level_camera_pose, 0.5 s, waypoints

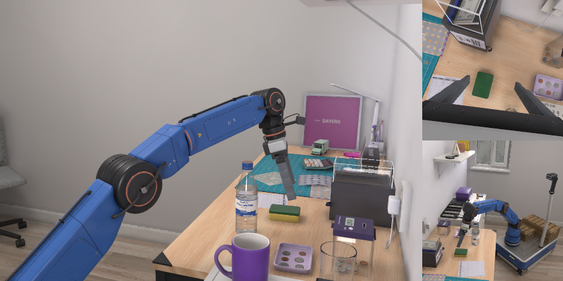R 246 422 1213, 30 95 -4, -17 1 -98, 128. Camera 536, 0 22 98, 100 0 0
R562605553530595496483501402128

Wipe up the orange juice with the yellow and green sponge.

R559618561529595492474499403084
